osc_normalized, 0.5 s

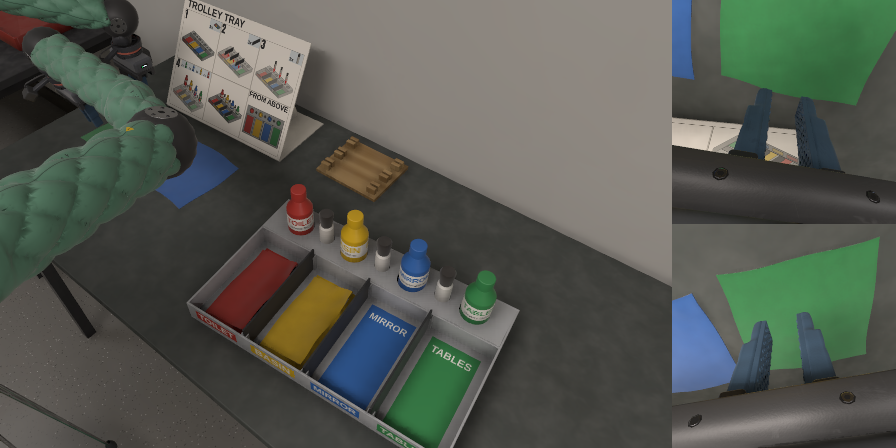R 678 430 112, 17 -2 -98, 7 100 -1, 22. L 818 418 111, 0 -1 -100, 7 100 -1, 22. Base. Camera 207 -701 922, 52 41 -75, 62 -79 0

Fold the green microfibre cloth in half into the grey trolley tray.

[0.040, 0.071, -0.076, 0.000, 0.000, 0.000, 0.59, 0.036, 0.076, -0.075, 0.000, 0.000, 0.000, 0.61, 0.000, 0.000, 0.000]
